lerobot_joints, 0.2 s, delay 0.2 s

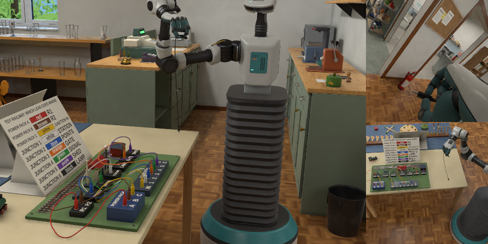R joints 70 55 101 102 -101 -7, 466 -328 1270, 24 32 -92, 58 71 40, 1, tips 18 35 106, 19 56 108, 6 45 62, -10 43 56, -22 42 51. Torso joints 294. Base. Camera 2343 20 1416, -95 -17 -26, -19 98 2
{"j1.pos": 70.4, "j2.pos": 55.1, "j3.pos": 101.5, "j4.pos": 101.9, "j5.pos": -101.1, "j6.pos": -7.2, "grip.pos": 1, "thumb_x.pos": 18.4, "thumb_y.pos": 34.8, "thumb_z.pos": 105.7, "index_x.pos": 18.6, "index_y.pos": 55.8, "index_z.pos": 107.7, "middle_x.pos": 6.3, "middle_y.pos": 44.9, "middle_z.pos": 62.5, "ring_x.pos": -9.8, "ring_y.pos": 43.4, "ring_z.pos": 55.6, "little_x.pos": -21.9, "little_y.pos": 41.8, "little_z.pos": 51.0, "t1.pos": 293.6, "forward.pos": 0.0, "left.pos": 0.0, "turn_left.pos": 0.0}

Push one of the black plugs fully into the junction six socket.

{"j1.pos": 70.3, "j2.pos": 55.7, "j3.pos": 101.8, "j4.pos": 102.4, "j5.pos": -100.8, "j6.pos": -7.1, "grip.pos": 0, "thumb_x.pos": 18.8, "thumb_y.pos": 41.2, "thumb_z.pos": 102.3, "index_x.pos": 20.0, "index_y.pos": 49.5, "index_z.pos": 104.5, "middle_x.pos": 6.3, "middle_y.pos": 45.0, "middle_z.pos": 63.2, "ring_x.pos": -9.9, "ring_y.pos": 43.0, "ring_z.pos": 55.7, "little_x.pos": -21.4, "little_y.pos": 41.2, "little_z.pos": 51.5, "t1.pos": 293.6, "forward.pos": 72.1, "left.pos": 0.8, "turn_left.pos": -0.2}
